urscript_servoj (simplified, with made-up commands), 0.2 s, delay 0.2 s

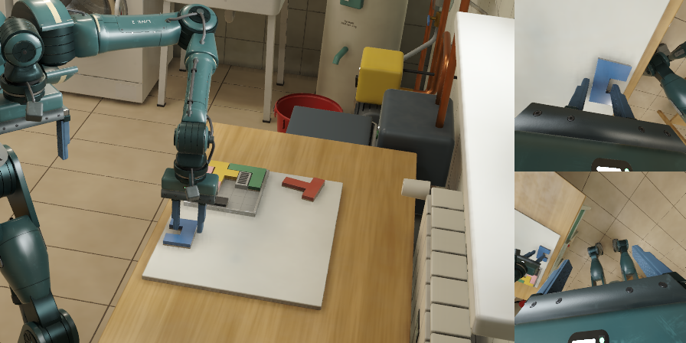R joints 115 12 -89 87 -66 97 -103, 416 13 337, 0 0 -100, 0 -100 0, 110. L joints 97 79 -121 115 80 -67 -6, 356 376 42, 0 0 -100, -69 -72 0, 40. Torso joints 357. Base. Camera 1586 -460 1083, -66 54 -52, 60 80 8
right: servoj([2.0005, 0.2033, -1.5558, 1.5100, -1.1541, 1.6929, -1.8057])
right: rq_move(0)
left: servoj([1.6849, 1.3758, -2.1194, 2.0097, 1.3977, -1.1666, -0.1055])
left: rq_move(163)
set_torso([0.357])
set_base([0.000, 0.000, 0.0000])

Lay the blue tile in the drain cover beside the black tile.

left: servoj([1.6564, 1.3607, -2.1274, 1.9933, 1.3814, -1.1317, -0.0988])
set_base([0.000, 0.000, 0.0003])
